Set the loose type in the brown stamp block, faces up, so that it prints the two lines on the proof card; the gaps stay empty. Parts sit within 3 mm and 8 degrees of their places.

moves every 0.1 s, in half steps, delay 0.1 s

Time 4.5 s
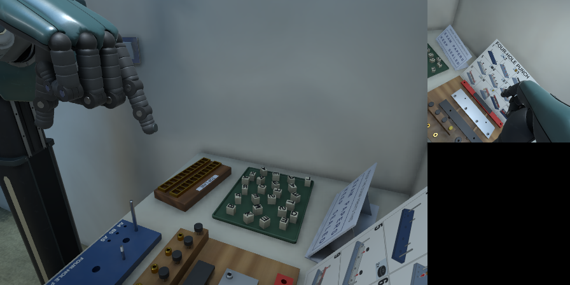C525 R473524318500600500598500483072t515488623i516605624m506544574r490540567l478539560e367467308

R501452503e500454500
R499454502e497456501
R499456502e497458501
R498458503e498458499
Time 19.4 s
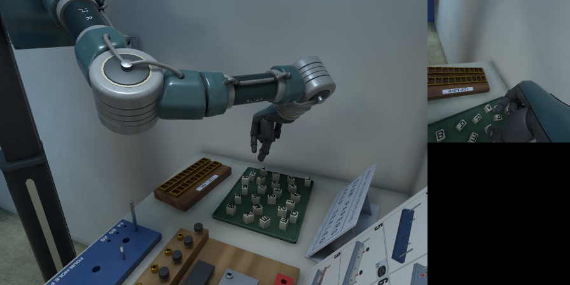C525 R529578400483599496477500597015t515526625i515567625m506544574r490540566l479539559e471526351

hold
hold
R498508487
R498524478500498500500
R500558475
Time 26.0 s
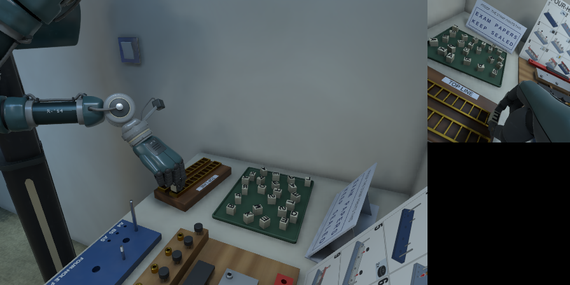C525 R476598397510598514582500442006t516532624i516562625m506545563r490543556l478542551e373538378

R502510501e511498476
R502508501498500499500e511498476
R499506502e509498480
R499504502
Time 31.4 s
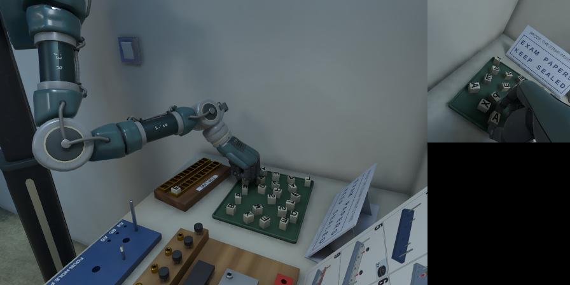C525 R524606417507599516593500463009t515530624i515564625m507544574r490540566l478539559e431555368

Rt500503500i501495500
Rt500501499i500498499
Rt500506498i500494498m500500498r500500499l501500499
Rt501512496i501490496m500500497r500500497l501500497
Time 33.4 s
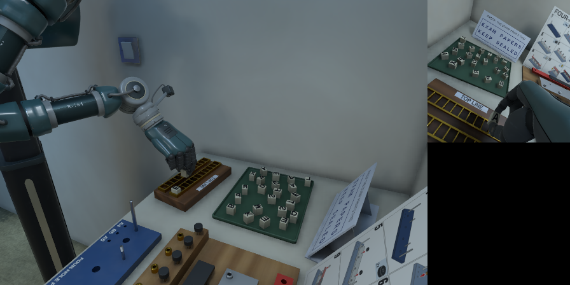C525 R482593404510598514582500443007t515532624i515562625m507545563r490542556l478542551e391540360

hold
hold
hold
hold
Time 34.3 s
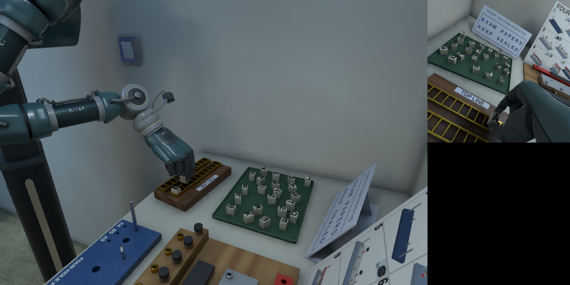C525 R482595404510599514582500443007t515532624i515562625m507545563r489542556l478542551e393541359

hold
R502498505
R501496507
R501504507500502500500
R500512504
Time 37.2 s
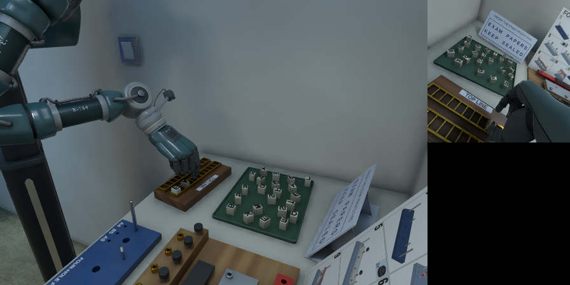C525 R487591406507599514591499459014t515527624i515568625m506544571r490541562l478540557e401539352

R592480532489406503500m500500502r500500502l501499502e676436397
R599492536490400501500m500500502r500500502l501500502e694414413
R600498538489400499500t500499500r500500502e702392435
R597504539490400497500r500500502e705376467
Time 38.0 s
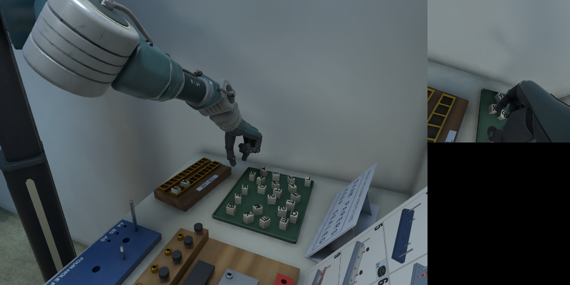C525 R521592419498600501568501573015t515526624i515568625m506544574r490540566l479539560e468506337

R539520516499450497500
R538534515499454497500
R529540514502464497500
R514536512503478499500
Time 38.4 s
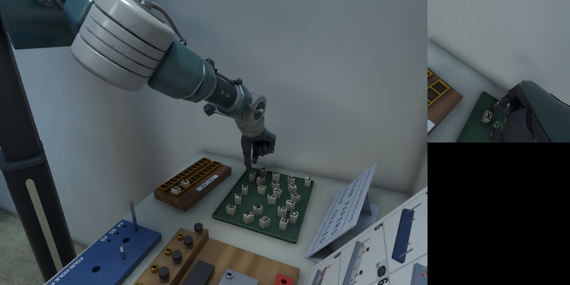C525 R530598421500600499543501590015t515526624i515568625m506544574r490540566l479539560e476511344

R501524507
R496510502
hold
hold
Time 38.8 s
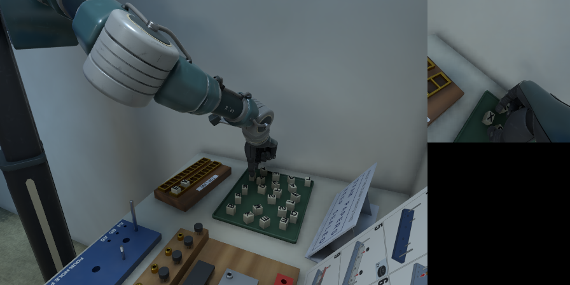C525 R530602422500600500539500592015t515526624i515568625m506544574r490540566l479539560e475514346

R497500501
hold
R494502506
R494506510
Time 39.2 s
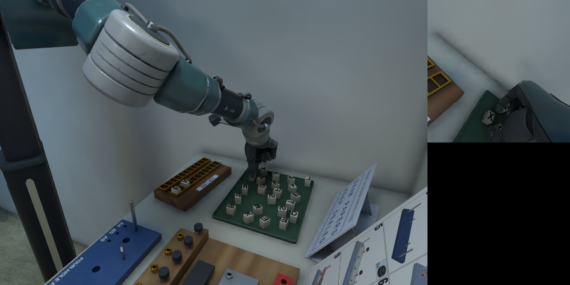C525 R530602422500600500540500592015t515526624i515568625m506544574r490540566l479539560e475514346

R496514511
R496520507
R496518502
R497512501t500501500
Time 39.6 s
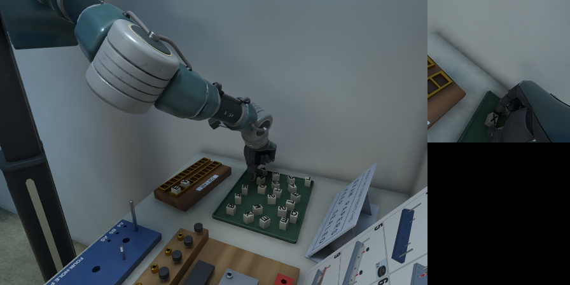C525 R530606423499600500540500592015t515526624i515568625m506544574r490540566l479539560e475518348

R497506501t500504500i499497500
hold
Rt500504500i500497500
Rt500503500i500496500
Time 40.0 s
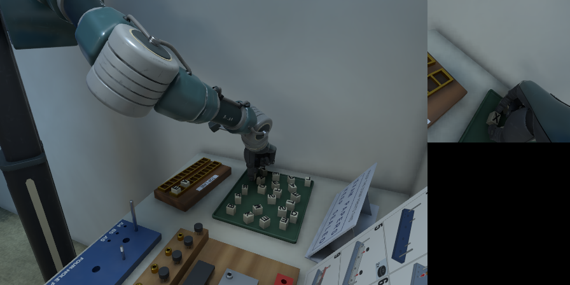C525 R530607423500600500540500592010t515529624i515566625m506544574r490540566l479539560e475518348

Rt500503500i500496500
Rt500503500i500496500
Rt500499500i500499500
Rt501504499i501495499l500500499
Rt501509497i502491497m500500497r500500497l500500497
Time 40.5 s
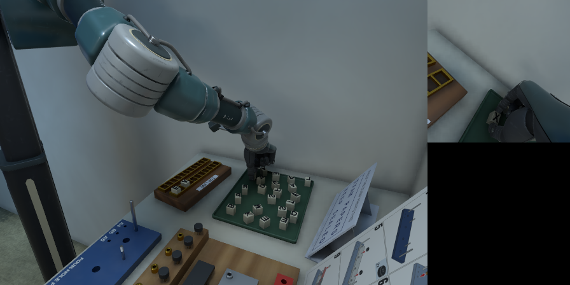C525 R530607423500600500540500592008t515530624i515563625m506544574r490540566l479539560e475518348

R497498501t501513496i502488496l501500497
R497480501m500500497r500500497
R496458500m500500497r500500497l501501497
R482440492498516499500m500500497e495450468
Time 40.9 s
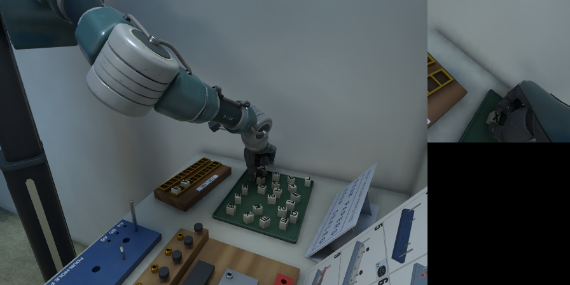C525 R530604423500600500540500592006t515532624i516562625m506544571r490540563l479539557e475516347

R465436485498534499500m500500497r500500497e477448455
R451436481498546499500m500500497r500501497l500500498e456462452
R442452481500554500500e432496457
R437468478500562500500m500500497r500501497l500500498e404536466
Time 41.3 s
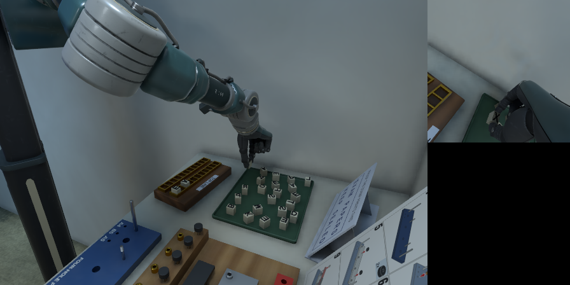C525 R523592420500600499559500581006t515532624i516562625m506544567r490541559l479540554e467509338

R434478474500568500500e381568479
R425482466500578500500m500500497r500501498l500501498e349596499
R407488461500590500500e323610524
R394494456499602502500e311608554
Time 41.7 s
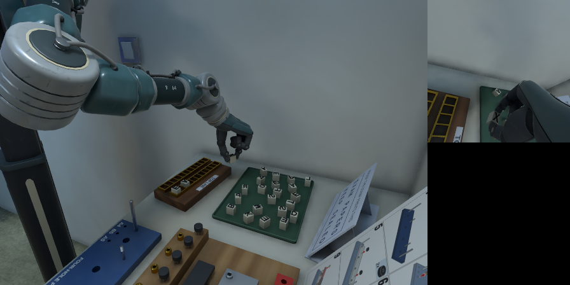C525 R510587414500600501590500543006t515532624i516562625m506544564r490542557l479541552e438526336

R388498457497606501500e318594578
R394508460497606501500e335578597
R400520466499600502500e357560605
R424530475499578502500e396538590
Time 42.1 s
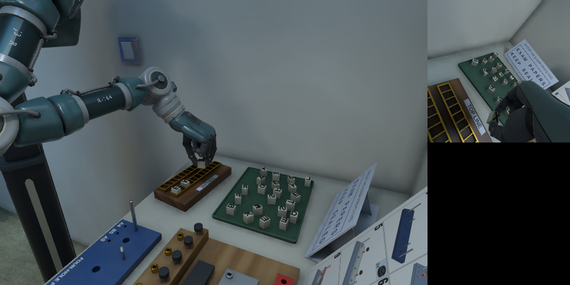C525 R489586404501600500596499472006t515532624i516562625m506544563r490542556l478541551e404541353

R448540487499552502500e437522563
R474540497499526502500e471512534
R490532501e488506516
R500518504
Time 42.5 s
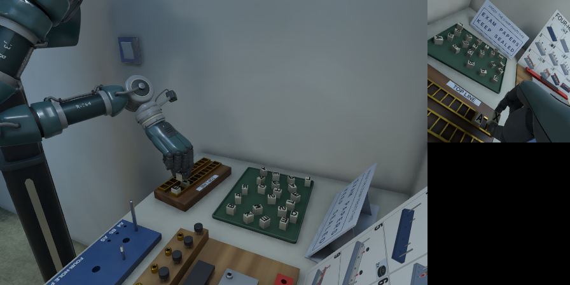C525 R480593401501600500582499443006t515532624i516562625m506544563r490542556l478541551e395544362

hold
hold
R498500503
hold
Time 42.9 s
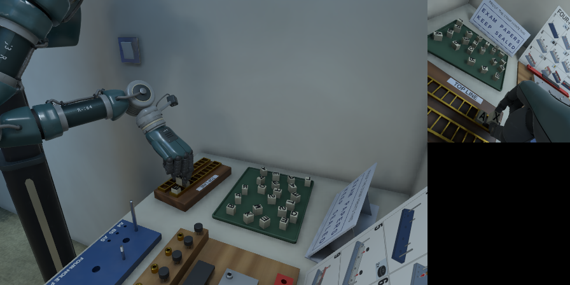C525 R480595401501600500582499443006t515532624i516562625m506544563r490542556l478541551e395544362

hold
R498508503500502500500
R497514505500504500500
R500516504t502511497m500501499r499501499l500501500
R501514503
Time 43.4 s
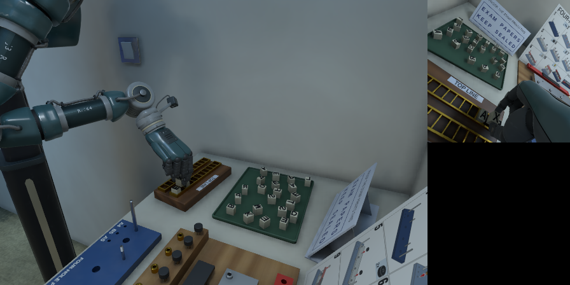C525 R479596401500600500581500442006t515532624i516562625m506544563r490542556l478541551e395545364

R501512498
R499512497
R500508500
R501506503
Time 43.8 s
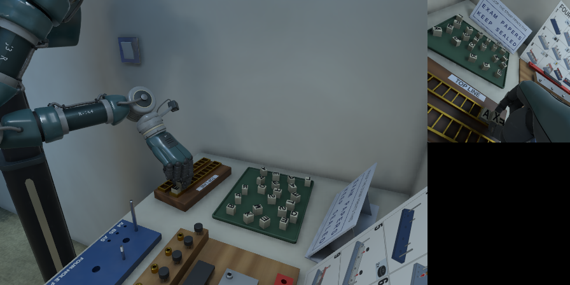C525 R480599401500600500581500442007t516532624i516562625m506545562r490543556l478542551e394545364

R501504503
hold
hold
hold
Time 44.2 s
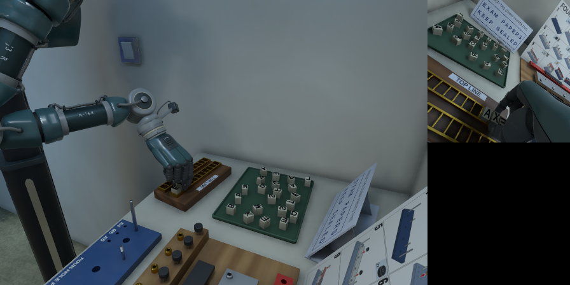C525 R480600401501600500581500442007t516532624i516562625m506545562r490543556l478542551e394545364

hold
R501502503t501509498i501492498
Rt500503499i500497499
Rt500499500i500501500
R499500502t500499500i500501500
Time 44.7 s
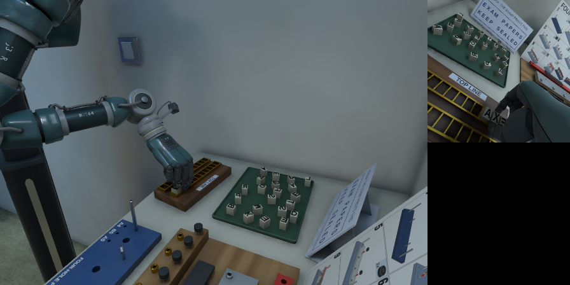C525 R480600401501600500581500442008t515531624i515563625m506545562r490543556l478542551e395545364

Rt500498500i500502500
Rt500498500i500502500
Ri500502500
Rt500498500m500499502r500499502l500499501
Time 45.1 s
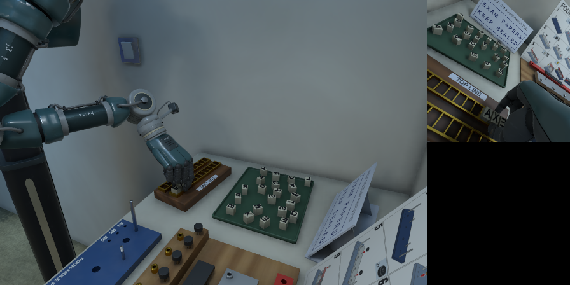C525 R480600401501600500581499442011t515529624i516565625m506545562r490543556l478542551e394545364

R499496502t500498500i500502500m500499507r500499504l501498503
R499480502m500499509l501498506
R505464498500498500500m500500508r500499506l500500504
R532452488505482498500t500499500m500500505l500500503e531482453
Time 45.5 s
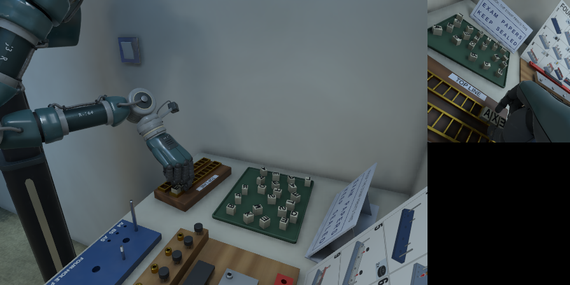C525 R480596401501600500581499442014t515527624i516567625m506544571r490541560l478540556e395545363

R562450475509464496500i499501500r500500503l500500502e556460414
R593464461517446491500m500500502r500500502e575430384
R611482455524438491500r500500502l501500502e585406378
R619498453527436492500e607388381
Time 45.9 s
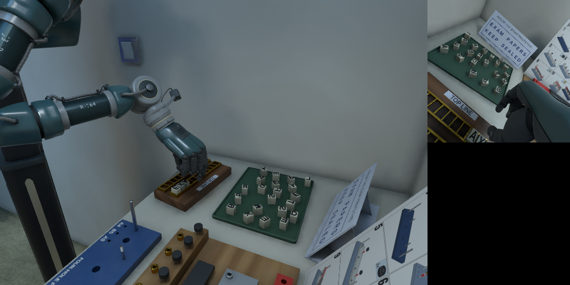C525 R493590396503600508594500466014t515526624i515568625m506543573r490541564l478540558e408533343

R618504454529440493500r500500502e629376398
R601510463525448496500r500499501l500499501e628388428
R581514470520458497500r500499501e621404456
R567518476516464500500e636400476
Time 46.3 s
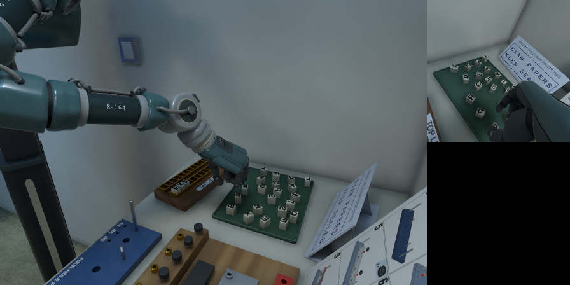C525 R517591388497596528600501509015t515526624i515568625m506543574r490540566l478539559e433511328

R559526476512470500500
R553538479507476499500
R536540486503484499500
R517530494
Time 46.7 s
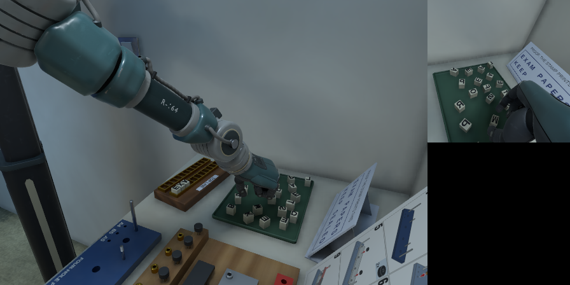C525 R526598384491594533597500526015t515526624i515568625m506543574r490540566l478539560e465490331

R502516501e523506513
Re501510503
R493500501
hold
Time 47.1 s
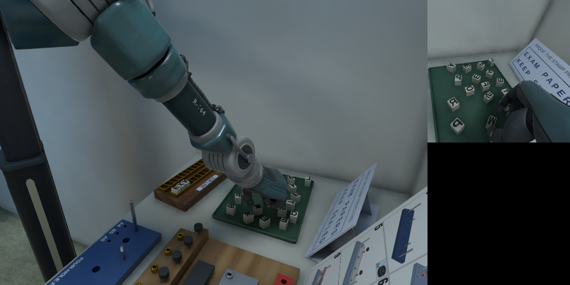C525 R527601384491594533596500528015t515526624i515568625m506543574r490540566l478539560e467491333

hold
hold
hold
R493496501
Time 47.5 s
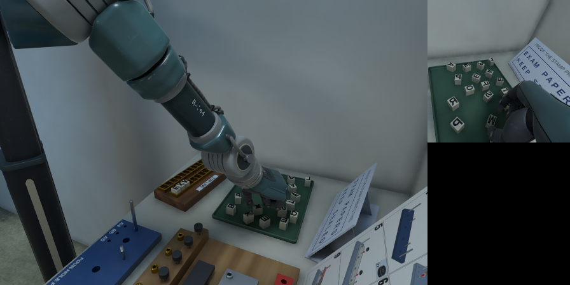C525 R527601384490594533596500528015t515526624i515568625m506543574r490540566l478539560e467492333

R492494502
hold
hold
hold
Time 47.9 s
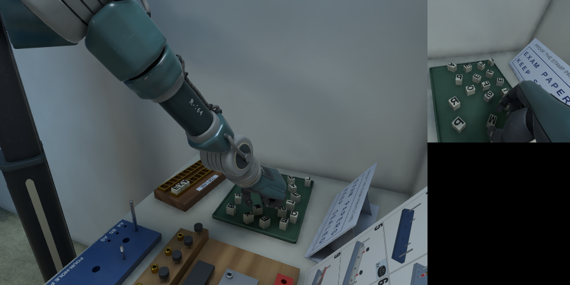C525 R527601384490594533596500528015t515526624i515568625m506543574r490540566l478539560e466492332

R497508505500498500500
R501516507500496500500
R502520504
R499520502
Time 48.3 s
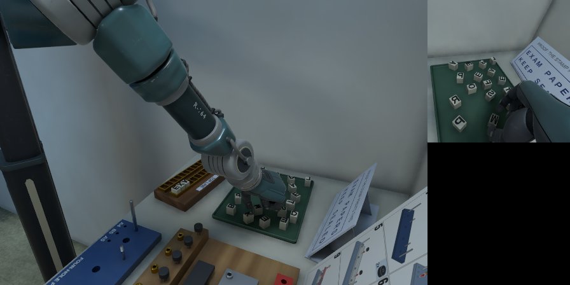C525 R528604385490594533596500530015t515526624i515568625m506543574r490540566l478539560e469493334

R495516502
R495510504t500502500i500498500
Rt500504500i500496500
hold
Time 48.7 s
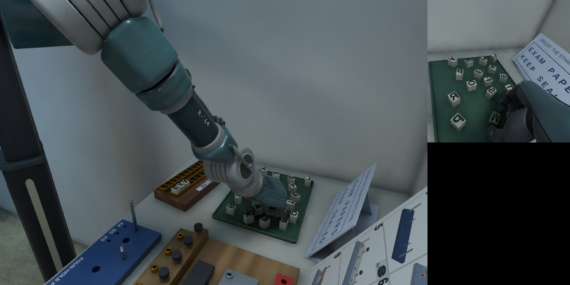C525 R527607385490594533596500530013t515528624i515567625m506543574r490540566l478539560e470496335

R495498502t500503500i500496500
Rt500503500i500496500
Ri501496500
R496496502t500501500i500499500
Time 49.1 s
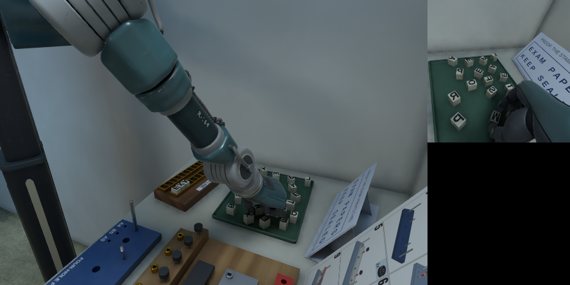C525 R527607385490594533596500529008t515530624i515563626m506544574r490540566l478539560e469496335

Rt500503499i500496499
Rt501508497i501491497m500500497r500500497l501501498
Rt501512497i502488496
Rt501511497m500500497r500500497l501501497
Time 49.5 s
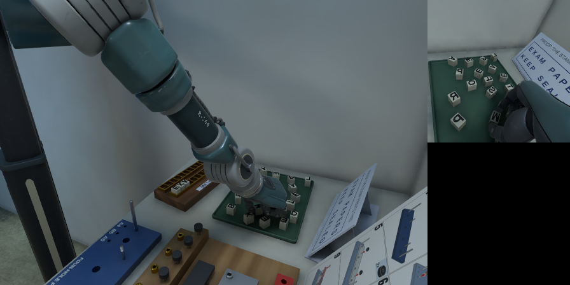C525 R527607385490594533596500529006t515531624i515562625m507544572r490540564l479540558e469496335

Rt501511497i502489497m500500497r500500497e510494503
Rm500500497r500500497l501500498e513490505
Rt501511497m500500497r500500497l500500498e518488508
R495496502m500500497r500500497l500500498e520484509
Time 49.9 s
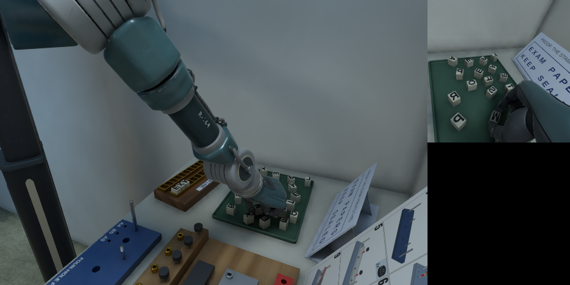C525 R528607385490594533596500529006t515532624i516562625m507544568r490540560l479540555e471494335

Re520484509
Rm500500497r500501497l500501498
Re512492507
Rm500500497l500501498
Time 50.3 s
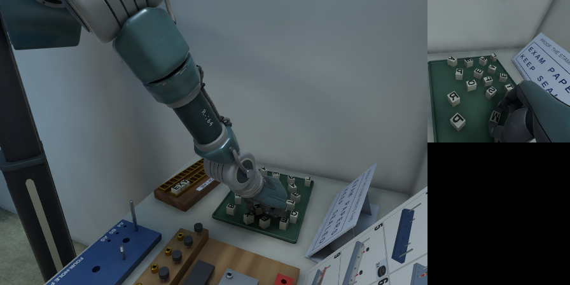C525 R527607384490594533596500529006t515532624i516562625m507544565r490541558l478541553e474492337

Re512492507
Rm500501498r500501499l500501498
Re509494505
hold
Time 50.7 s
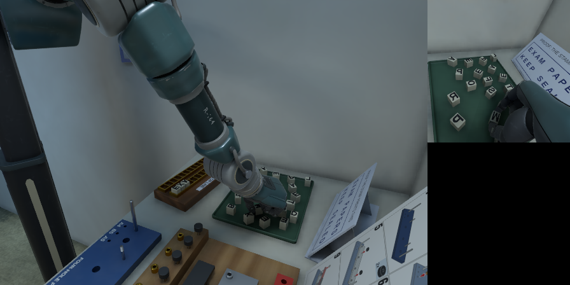C525 R527607384490594533596500529007t515532624i516562625m507545563r490542556l478542551e476491338

Rr500501499e507496504
R495488502
R496468502
R490448506500490500500
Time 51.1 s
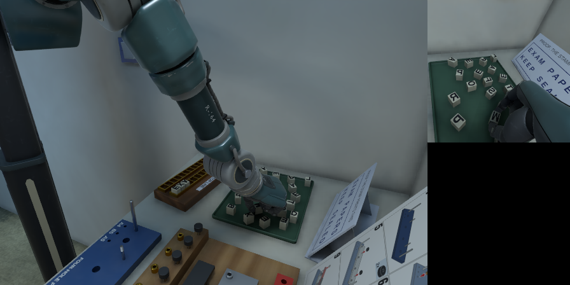C525 R528604384490594533596500529007t515532624i516562625m507545563r490542556l478542551e477488338

R481432512499474497500
R473430519499460497500
R468448523501452498500
R466468524500448500500
